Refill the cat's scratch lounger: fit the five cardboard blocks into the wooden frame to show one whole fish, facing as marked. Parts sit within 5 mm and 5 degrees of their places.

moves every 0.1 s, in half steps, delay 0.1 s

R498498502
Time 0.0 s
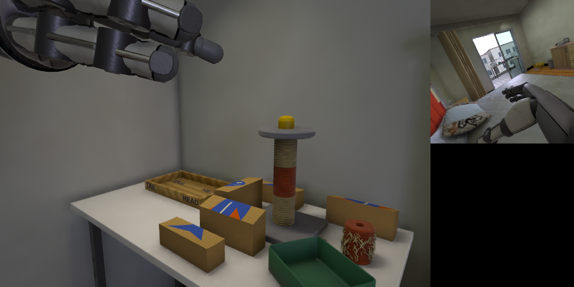C510 R501496282595530491492496400081t513490603i518589604m503590605r489590602e413431322

B503501500
B511504501
B523509501
B535514502
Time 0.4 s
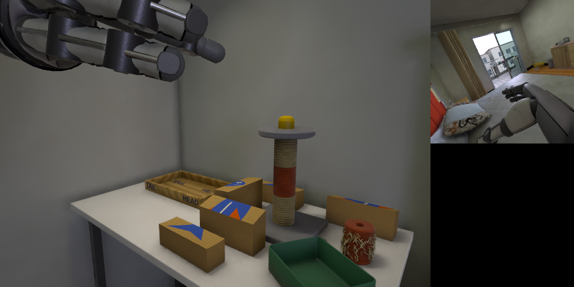C510 R501496284595530492492497400081t513490603i518589604m503590605r489590602e413431324

B544517502
B552520503
B557522503
B560524503
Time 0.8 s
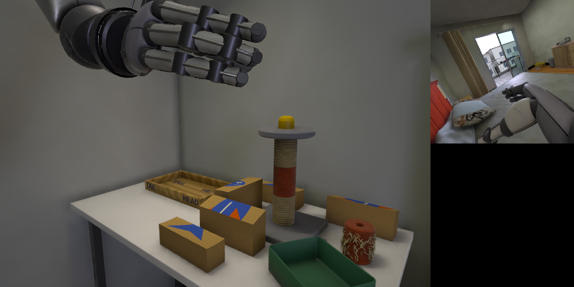C510 R510496305595530492493496400081t513490603i518589604m503590605r489590602e420431342

B561524503
B561523503
B557522503
B551520503
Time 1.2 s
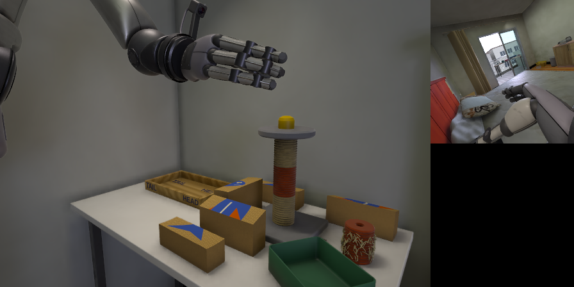C510 R520496333595530493494496400081t513490603i518589604m503590605r489590602e430431368

B543517502
B534513501
R496498494 B524509501
B512504501
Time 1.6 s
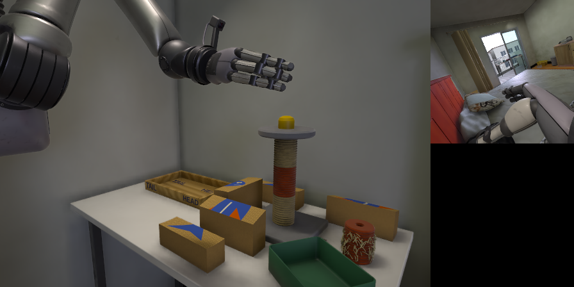C510 R527496352595530493494496400081t513490603i518589604m503590605r489590602e437431388

hold
hold
hold
hold
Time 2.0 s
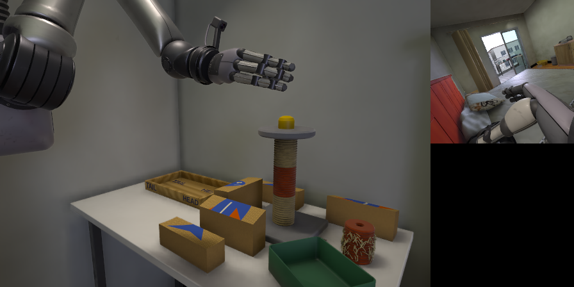C510 R527496352595530494494497400081t513490603i518589604m503590605r489590602e438431391

hold
hold
hold
hold
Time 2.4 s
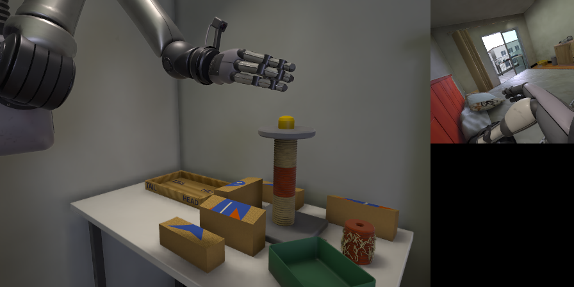C510 R527496353595530494494496400081t513490603i518589604m503590605r489590602e439431391

R498500502
R500508504500500502500
R501522508500500506500e520500493
R503542514503502512500e535500486
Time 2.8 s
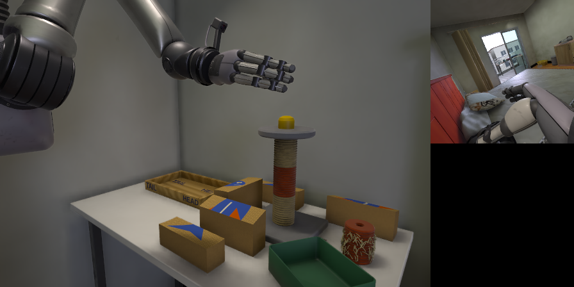C510 R527497353595530494494496400081t513490603i518589604m503590605r489590602e439432391

R501562520505504518500e553500478
R500582526505504522500e568506473
R494600532508506528500e582510466
R484614537510508533500e593518458
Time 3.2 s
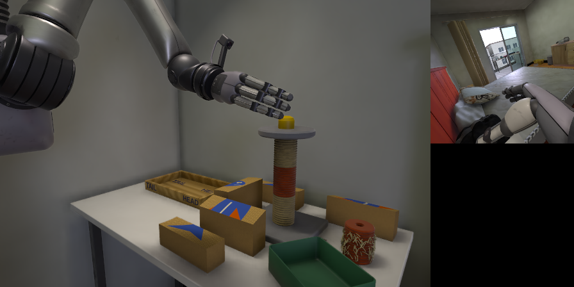C510 R528506356592538493493498400081t513490603i518589604m503590605r489590602e446432388

R475624542513512537500e601526449
R461628545515514543500e606536443
R449630550517518547500e610548434
R437624552520522553500e609558426
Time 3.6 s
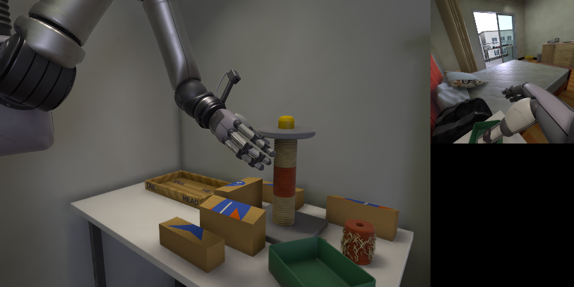C510 R523529363580559490486503401081t513490603i518589604m503590605r489590602e462436381

R425616553520524557500e607570419
R417602554522528559500e598580413
R413584554524530561500e588588408
R413566554524530563500e574592405
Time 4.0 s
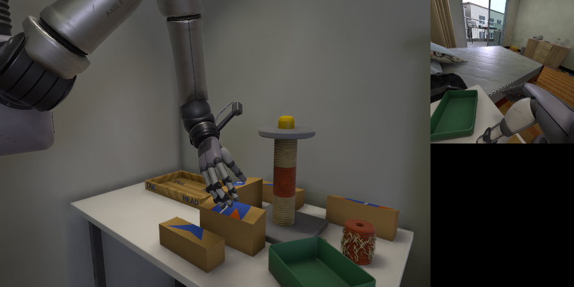C510 R511549372556582489470507405081t513490603i518589604m503590605r489590602e480446369

R419546550526530564500e560596404
R427530545526530562500e546596405
R436514538528530560500e532592406
R448502532526528556500e520586412
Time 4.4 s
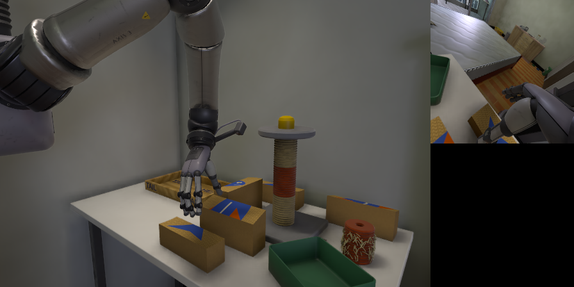C510 R498557379526596494453507412081t513490603i518589604m503590605r489590602e491462353

R460492525525526550500e511580419
R469488518523522545500e503570430
R477484512523520537500e496558438
R484484507518516531500e493544448
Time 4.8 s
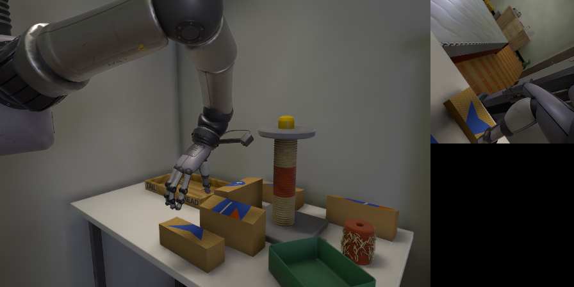C510 R489557384493599508438502422081t513490603i518589604m503590605r489590602e494475340

R490486505513512521500e493536462
R494490502509508513500
R496496500505504508500
hold
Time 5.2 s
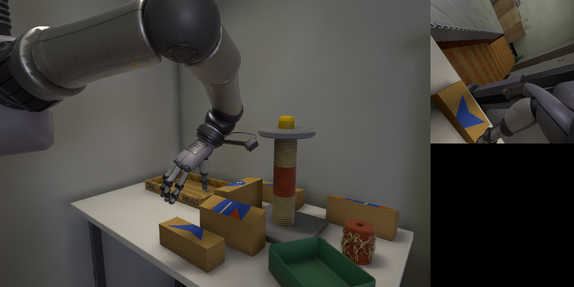C510 R487555385482597517432500427081t513490603i518589604m503590605r489590602e493482333

hold
R498498502
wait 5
R496498500
hold
hold
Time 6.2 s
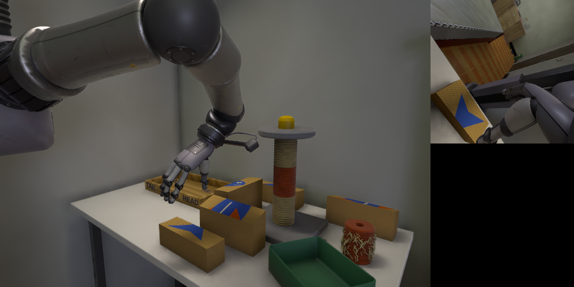C510 R487554385481597518432500427081t513490603i518589604m503590605r489590602e493482332

hold
hold
R498520506t500505501i500495501m500495500r500495500
R499542510
R499566508i500494501m500495500r500495500
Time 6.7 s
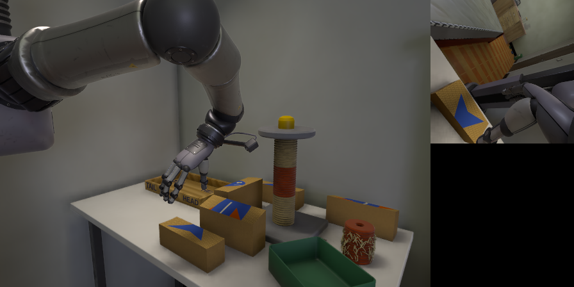C510 R487555385481597518432500427081t513491604i518588605m503589605r489589602e493482333

R500578506t500505500i500496500m500495500r500495500
R500582502t500507501i500497500m500499500
R498578500t500521501i500490501m500495500
R498568500t500506501i500497500m500498500
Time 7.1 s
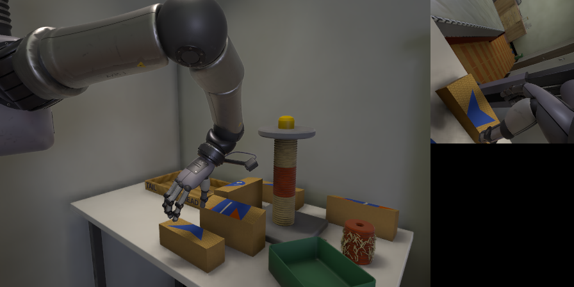C510 R487567387481597517432499427071t513498605i518581605m503582605r490582602e495483340

R498556500t500495499i500502499
R498540500i500505499
R498528500
hold
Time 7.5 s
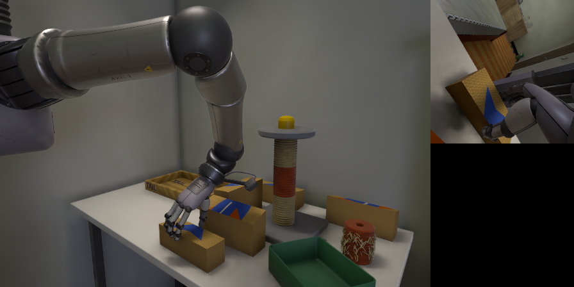C510 R487577386481597517432500427066t513501605i518579605m503580605r490581602e497485345

hold
hold
hold
Rt500509500i500491500m500492500r500492500
Rt500505501i500497501m500499500r500493500
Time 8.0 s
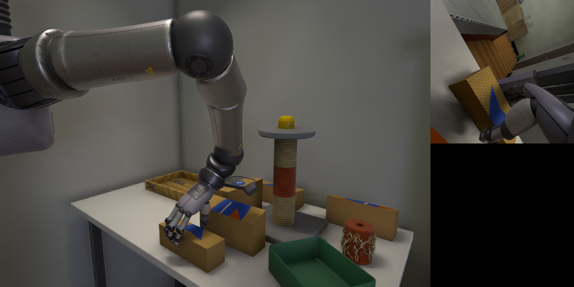C510 R487579386481597518432500427069t512498604i518580605m503580605r490581602e497486346

Rt501520500i500489501m500494500r500494500
Rt500504500i500496500m500495500r500496500
Ri500499499m500495500r500495500
Rt500494499i500505499m500495500r500500499
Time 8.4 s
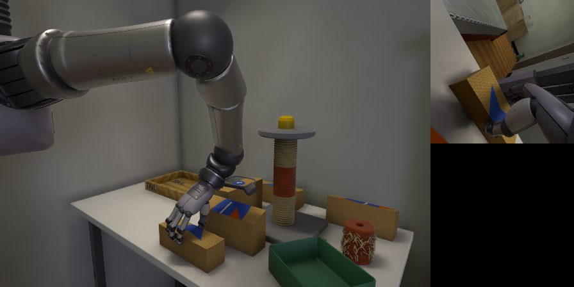C510 R487579386481597518432500427052t513508605i518573606m503573605r490573602e497486346

Rt501513499i500496500r500499500
Rt502532494i500484499m500492499r500496500
Rt504546485i499474496m500488497r500493500
Rt503540487i499477497m500486497r500493500
